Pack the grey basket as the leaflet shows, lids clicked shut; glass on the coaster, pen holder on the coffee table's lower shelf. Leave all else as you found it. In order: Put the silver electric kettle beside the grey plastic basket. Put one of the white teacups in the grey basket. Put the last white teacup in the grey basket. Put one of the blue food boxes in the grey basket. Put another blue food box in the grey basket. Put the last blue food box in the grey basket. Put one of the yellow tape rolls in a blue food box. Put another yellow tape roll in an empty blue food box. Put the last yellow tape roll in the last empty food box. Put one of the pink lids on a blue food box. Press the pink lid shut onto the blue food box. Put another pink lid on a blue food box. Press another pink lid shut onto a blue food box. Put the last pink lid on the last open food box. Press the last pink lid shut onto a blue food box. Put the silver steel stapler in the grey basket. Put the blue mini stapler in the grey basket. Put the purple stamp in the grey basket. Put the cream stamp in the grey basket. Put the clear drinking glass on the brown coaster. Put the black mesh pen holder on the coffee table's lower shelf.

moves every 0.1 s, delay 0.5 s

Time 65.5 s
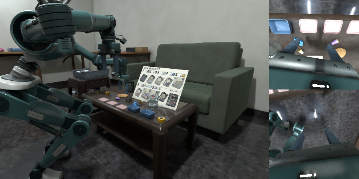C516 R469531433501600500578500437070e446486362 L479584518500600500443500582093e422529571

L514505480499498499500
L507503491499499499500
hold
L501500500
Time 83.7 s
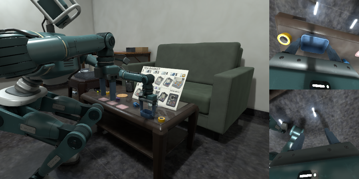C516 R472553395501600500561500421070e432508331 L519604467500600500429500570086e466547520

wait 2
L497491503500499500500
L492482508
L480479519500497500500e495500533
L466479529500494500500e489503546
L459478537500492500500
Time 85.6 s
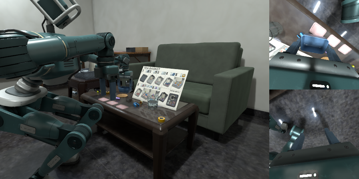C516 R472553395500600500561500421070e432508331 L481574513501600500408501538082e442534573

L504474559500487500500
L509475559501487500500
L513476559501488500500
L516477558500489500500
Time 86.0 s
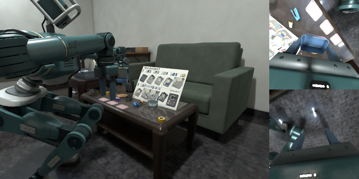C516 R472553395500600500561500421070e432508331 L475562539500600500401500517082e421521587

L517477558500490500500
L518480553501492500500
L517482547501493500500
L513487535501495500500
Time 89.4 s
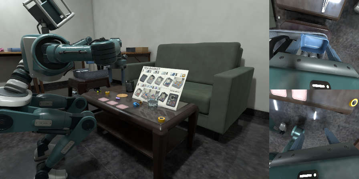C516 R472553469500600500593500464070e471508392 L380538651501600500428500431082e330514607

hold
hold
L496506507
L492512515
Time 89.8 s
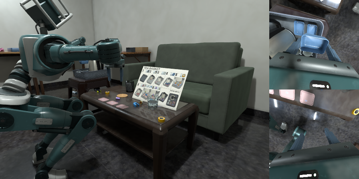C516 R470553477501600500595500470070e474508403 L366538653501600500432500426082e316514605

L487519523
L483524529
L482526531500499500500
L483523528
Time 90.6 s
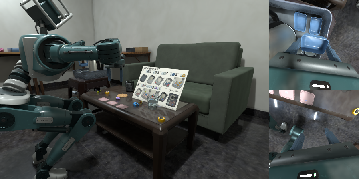C516 R470553477500600500595500470070e474508402 L360547664501600499432500426082e318515606

hold
hold
L499509500
L500519500
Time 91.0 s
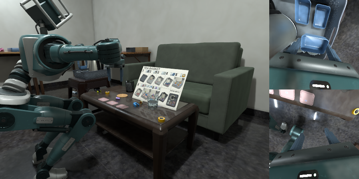C516 R470553477500600500595500470070e474508402 L355554672500600499433500426082e322517607

L500525500
L500526499
L500527499
L500527499
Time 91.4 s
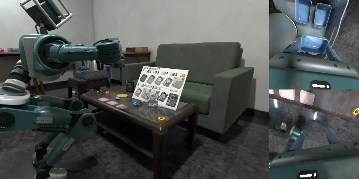C516 R470553477500600500595500470070e474508402 L355555673500600500433500426082e323517607

L500525500
L500522500
L500517500
L500511500
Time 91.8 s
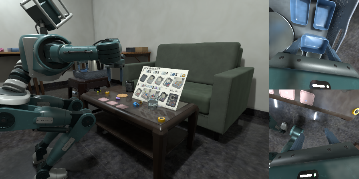C516 R470553477500600500595500470070e474508402 L355566672500600500433500426082e321520606

hold
L500501500500500500506
hold
hold
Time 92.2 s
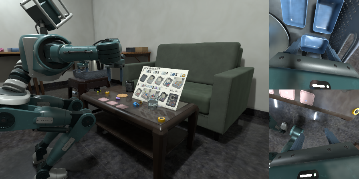C516 R470553477500600500595500470070e474508402 L355576672500600500433500426082e320523606

hold
hold
hold
L500490500
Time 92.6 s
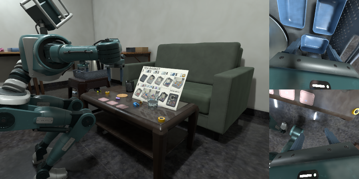C516 R470553477500600500595500470070e474508402 L355578672500600500433500426088e320524605

L501478499
L502467498
L504461495500500500462
L512456486e496486501
L523457477500501500500
L533468468500506500500
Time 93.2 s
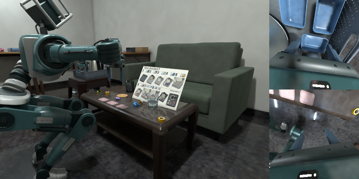C516 R470553477500600500595500470070e474508402 L355575672500600500433500426088e320523605

L538482461500512500500
L541493458500517500500
L543500457499520500500
L544506457499522500500
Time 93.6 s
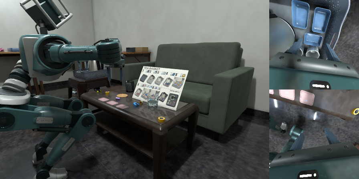C516 R470553477501600500595500470070e474508402 L359558668500600500433500426072e319518606

L543510457499524500500
L542512458499525500500
L542514459500526500500e523508503
L542516459500526499500e524503503
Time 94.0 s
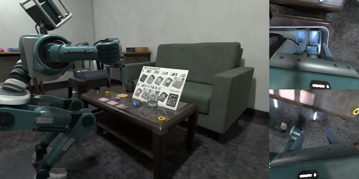C516 R470553477500600500595500470070e474508402 L376550651500600501419500441050e319518606

L542517459499526499500e526508501
L541520460499526500500e531513499
L540524461500525500500e533515497
L539526462500523500500e533515495
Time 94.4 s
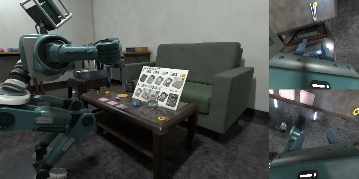C516 R470553477501600500595500470070e474508402 L395554632500600501403500474050e327523607

L537530463500521500500
L534536467500518500500
L530541471500514499500
L522543479500508499500
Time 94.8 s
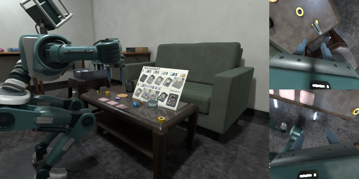C516 R470553477501600500595500470070e474508402 L414563614500600500401500514050e339526608

L515542486500504500500
L508533493500501500500
L503522498
L500511500
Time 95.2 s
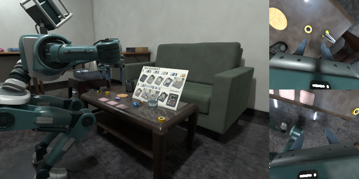C516 R470553477501600500595500470070e474508402 L429577598500600501410500543050e354534604

L500504500
L500500500
hold
hold
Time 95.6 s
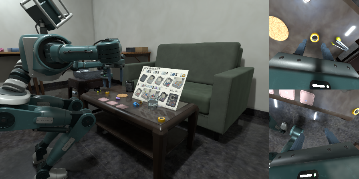C516 R470553477501600500595500470070e474508402 L435594593500600501412500548050e360541600

hold
L499507501
L499514501499500500500
L498519501
L498520501
L499518500
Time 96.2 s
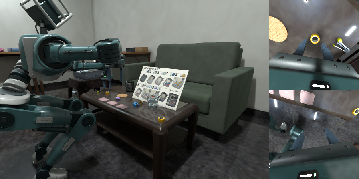C516 R470553477500600500595500470070e474508402 L435596593500600501412500548050e360543599

L500513500
L500507500
L500502500
hold
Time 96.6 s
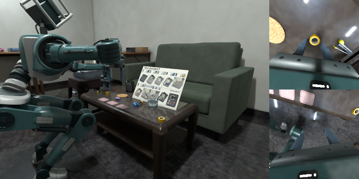C516 R470553477500600500595500470070e474508402 L435601593500600500412500548050e359544599

L500500500500500500497
L500500500500500500496
hold
L500500500500500500497
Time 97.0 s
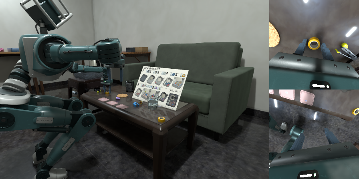C516 R470553477500600500595500470070e474508402 L434607593500600500412500548050e359547597

hold
L500500500500500500497
hold
L500499500500500500497
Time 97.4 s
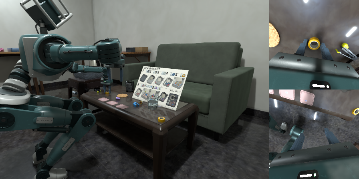C516 R470553477500600500595500470070e474508402 L434607593500600500412500548046e359547597

hold
hold
hold
hold
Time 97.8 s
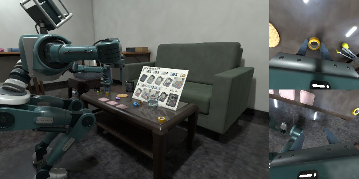C516 R470553477500600500595500470070e474508402 L434607593500600500412500548040e359547597

R508505497500502500480 L500491500e500493504
R518512493500504500500 L499480502
R529519490500506500500 L495469507
R538523487500509500500 L490462513
R544527484500513500500 L484458524500501500500
R547530484500515500500 L478458533500503500500
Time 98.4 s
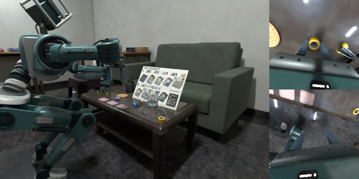C516 R470553477500600500595500470070e474508402 L434607593500600500412500548039e359547597

R548531483500517500500 L473461538500504500500
R549530483500518499500 L471465540500504501500
R549530483500518499500 L471468542500504501500
R548530483500518499500 L471470544500504500500
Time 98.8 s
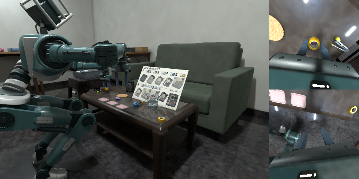C516 R482560472500600500592500461050e472511398 L432594596500600500412500548039e357541601

R549531484500517499500 L469471545500504500500
R548530484500515499500 L469472545500505500500
R544527485500513500500 L469474545500505501500
R538523488500510500500 L469476546500504501500
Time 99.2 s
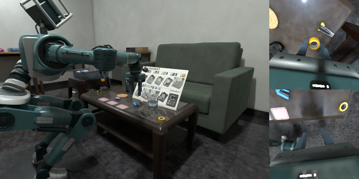C516 R503574465500600500579500439050e471514397 L421577613500600500415500552039e346532606

R528518492500506499500 L468479547500504500500e493483502
R519511495501504499500e505503514 L467483548501504500500
R510505498501502499500 L466493549501504500500
L468505547500503500500
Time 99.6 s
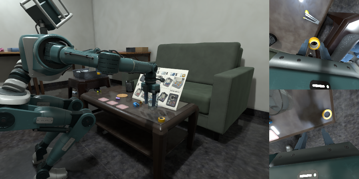C516 R524587457500600500561500421050e474519404 L407563632501600500419501558039e338524608

L476520537501502500500
R500500501 L485533525
L492533513
L498523504
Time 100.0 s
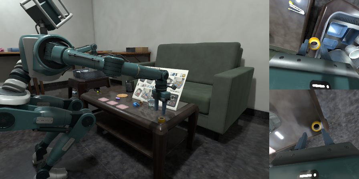C516 R537595452499600500552501415050e477523412 L393554653501600500422501563039e335518609

L500512501
hold
hold
hold
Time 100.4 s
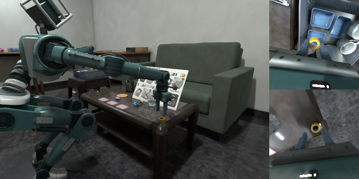C516 R538596452500600500552500414050e477523413 L382562669501600500424501565039e338518609

hold
L500507500499500501500
L500514500
L500518499
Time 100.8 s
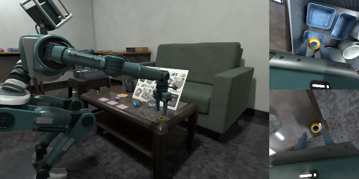C516 R538596452500600500552500414050e477523413 L381568671501600500425500566039e338520609

L500517499
L501516500
L501515500
L500511500
L500508500
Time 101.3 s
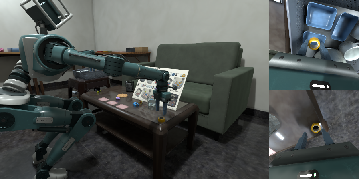C516 R538596453500600500552500414050e477523413 L381571671500600499425500566039e339521609

hold
L500501500500500500506
hold
hold
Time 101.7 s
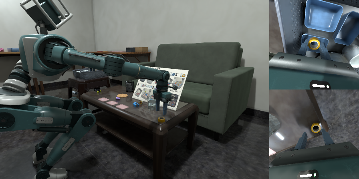C516 R538596453500600500552500414050e477523413 L381578670500600499425500566039e340524608

hold
hold
hold
R501507498 L500489500
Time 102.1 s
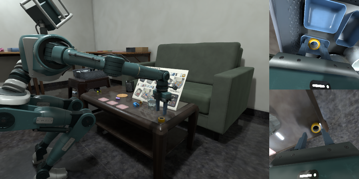C516 R538596453500600500552500414050e477523413 L381580670500600499425500566042e340525608

R502514496 L500477500
R502518496 L500467499
R502518497 L501461495
R501516498 L504455483e486485501
R500513500499500500497 L507453470
R500507500500500499496 L510461456
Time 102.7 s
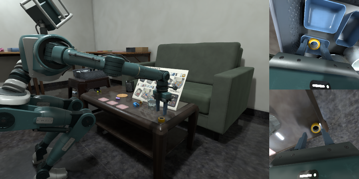C516 R538597452500600500552500414050e477523413 L381579670500600499425500566045e340524608

R500502499500500500497 L513472445
L514483439
R500500501500500500497 L515491437
R500500500 L515497436
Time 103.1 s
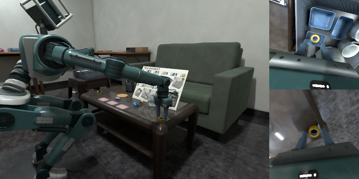C516 R539604451500600500552500414050e477526415 L382562667500600500425500566045e336518609

R500500499500500500497 L516501435499500500500e495500499
L516504435e500502500
R500500500500500500497 L516506436e508505501
L516508436499500500500e516507502
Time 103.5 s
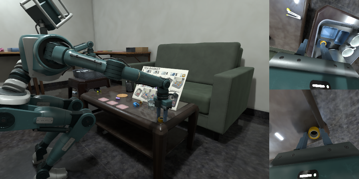C516 R539606451500600500552500414044e477527416 L387548645500600500425500566045e326517608

L516509436e520503503
L515509440e522500504
L513507447e525497503
L510505460e522498502
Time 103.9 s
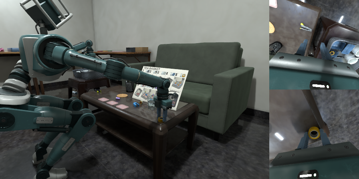C516 R539606451500600500552500414038e477527416 L394547617500600501424499566045e324517607

L507503473e516497501
L504503486e507498501
hold
hold
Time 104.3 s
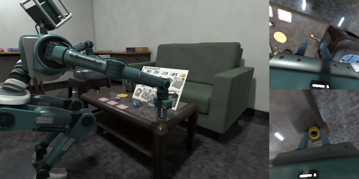C516 R539606451500600500552500414037e477527416 L401551590500600501424499566045e332518608

hold
R497490501 L500499500500506500506
R492480504 L500499500500513500500
R478473509 L500500500500519500500
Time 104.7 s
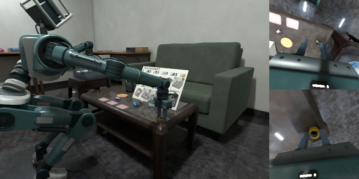C516 R539606451500600500552500414037e477527416 L404552577500600500424499565045e339517609

R464471514 L500500500500524500500
R455467516 L500499500500526500500
R450464519 L500500500500524500500
R449463519 L500500500500519500500
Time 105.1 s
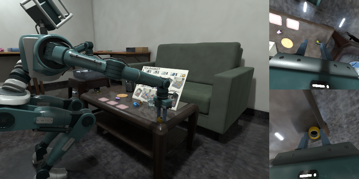C516 R538605451500600500552500414037e477526415 L404552577500600500427500568047e339517609

R449463519 L500500500500513500500
R449463520 L500500500500506500500
R449463520
R449463519
